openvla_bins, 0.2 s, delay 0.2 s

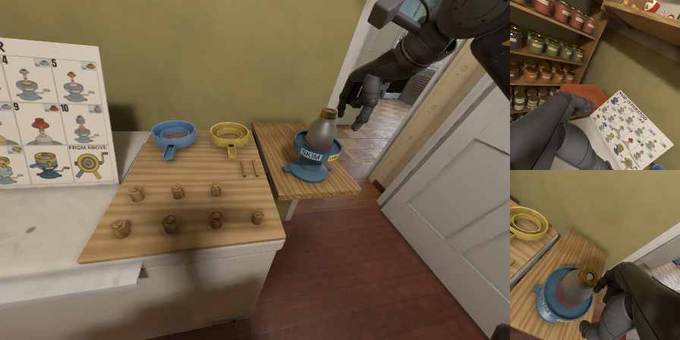R 212 -120 388, -10 75 65, -11 -66 74, 32, tips 15 13 124, 14 76 125, 7 44 74, -10 40 66, -21 39 59. L -353 -37 -159, 2 -21 98, 99 13 1, 96, tips 15 12 123, 21 -106 124, 4 -106 125, -13 -107 122, -28 -104 102. Base. Head -20 24. Camera 329, 10 -76 -64

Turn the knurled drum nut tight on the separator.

115 126 129 128 128 128 90 128 128 128 127 130 128 128 128 128 128 128 128 128 128 128 129 128 127 128 128 128 255 128 128 128 128 128 128 128 128 128 128 128 128 128 128 128 128 128 128 128 128
